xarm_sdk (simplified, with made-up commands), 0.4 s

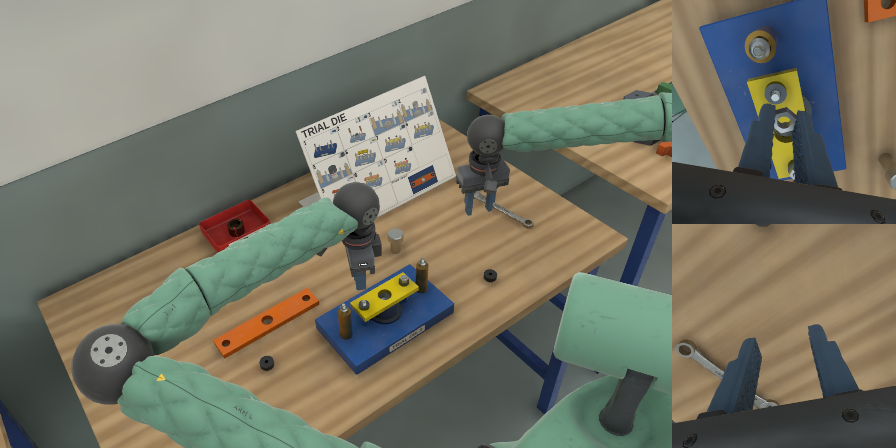R 701 -240 144, 0 0 -100, 21 98 0, 40. L 604 125 172, 1 0 -100, 96 -28 0, 16. Base. Camera -199 479 1147, 68 -27 -68, -42 -91 -7
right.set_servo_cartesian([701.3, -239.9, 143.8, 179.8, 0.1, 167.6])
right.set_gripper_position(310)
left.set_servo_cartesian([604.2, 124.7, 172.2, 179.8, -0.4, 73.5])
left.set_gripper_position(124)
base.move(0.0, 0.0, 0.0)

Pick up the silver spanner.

right.set_servo_cartesian([732.0, -329.3, 119.1, 179.8, 0.3, 184.1])
left.set_servo_cartesian([595.3, 120.1, 171.7, 180.0, 0.0, 79.6])
left.set_gripper_position(0)
